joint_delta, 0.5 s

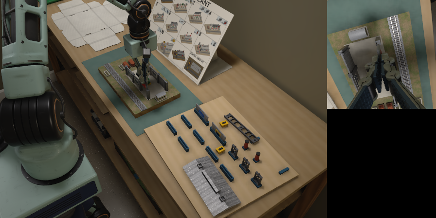R joints -66 44 -44 108 43 46 89, 430 249 111, 0 0 -100, -100 1 0, 2. Torso joints 424. Base. Camera 22 -524 871, 37 58 -73, 83 -55 -2

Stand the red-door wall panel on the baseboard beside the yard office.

R509513514501512486492498
